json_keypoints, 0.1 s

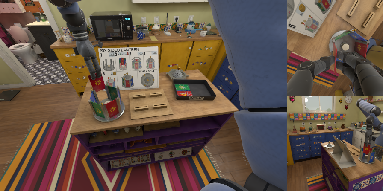R 695 147 222, -7 -3 -100, -89 -44 8, 0, tips 0 -10 176, 15 8 178, -15 9 178. Camera 137 -17 554, 72 -13 -68, -18 -98 0
{"arm": {"points": [703.8, 150.8, 342.0, 704.0, 151.2, 221.6, 686.1, 142.4, 223.2], "thumb": [0.0, -9.9, 175.7], "index": [15.2, 8.4, 177.9], "middle": [-15.2, 9.2, 177.6]}}

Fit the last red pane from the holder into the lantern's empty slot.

{"arm": {"points": [703.9, 150.6, 312.5, 704.2, 150.9, 192.1, 686.3, 142.2, 193.7], "thumb": [0.0, 19.0, 158.1], "index": [15.2, -14.6, 165.8], "middle": [-15.2, -13.7, 165.7]}}
